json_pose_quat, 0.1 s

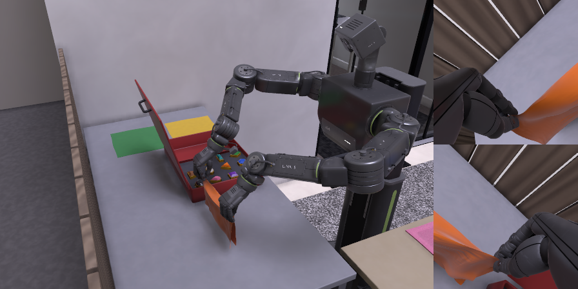R 622 -98 166, 0 0 -100, 100 0 0, 0, tips 11 31 106, 17 41 105, 4 44 106, -11 38 102, -23 40 92. L 620 124 164, 1 1 -100, -100 0 -1, 0, tips 12 -29 104, 17 -39 104, 4 -38 105, -11 -38 102, -23 -40 92. Base. Camera 978 946 951, -31 -80 -51, -93 37 -2
{"right": {"position": [0.622, -0.098, 0.166], "rotation": [0.000, 0.707, 0.708, 0.003], "gripper": 0.000, "thumb": [0.011, 0.031, 0.106], "index": [0.017, 0.041, 0.105], "middle": [0.004, 0.044, 0.106], "ring": [-0.011, 0.038, 0.102], "little": [-0.023, 0.040, 0.092]}, "left": {"position": [0.620, 0.124, 0.164], "rotation": [0.005, -0.709, 0.705, -0.001], "gripper": 0.000, "thumb": [0.012, -0.029, 0.104], "index": [0.017, -0.039, 0.104], "middle": [0.004, -0.038, 0.105], "ring": [-0.011, -0.038, 0.102], "little": [-0.023, -0.040, 0.092]}, "base": [0.000, 0.000, 0.000]}

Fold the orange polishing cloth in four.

{"right": {"position": [0.622, -0.098, 0.164], "thumb": [0.013, 0.046, 0.101], "index": [0.017, 0.034, 0.102], "middle": [0.004, 0.039, 0.103], "ring": [-0.011, 0.039, 0.102]}, "left": {"position": [0.620, 0.124, 0.161], "thumb": [0.013, -0.040, 0.101], "index": [0.017, -0.035, 0.103], "middle": [0.004, -0.036, 0.104], "little": [-0.023, -0.040, 0.091]}}
